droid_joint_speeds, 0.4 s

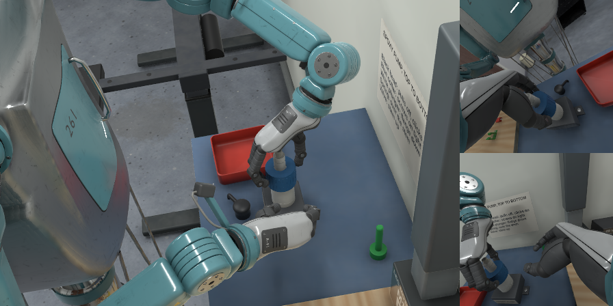R joints -9 16 -10 125 31 -50 50, 408 -108 172, 22 79 -57, 97 -26 0, 20, tips 15 22 125, 16 71 125, 6 44 74. L joints 77 2 -100 49 120 -88 -117, 409 19 131, -1 -1 -100, 94 34 -1, 58, tips 15 -10 124, 21 -83 125, 4 -83 125. Torso joints 525. Camera 337 -719 955, -1 70 -72, 98 -12 -13

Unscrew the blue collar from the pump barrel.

[0.00, 0.00, 0.00, 0.00, 0.00, 0.00, 0.00, 0.79, 0.000, 0.000, 0.000, 0.000, 0.000, 0.000, 0.000, 0.000, 0.000, 0.00, 0.01, 0.00, 0.02, -0.01, 0.02, 0.03, 0.52, 0.000, -0.017, 0.000, 0.000, 0.020, 0.000, 0.000, 0.019, 0.000, 0.000]
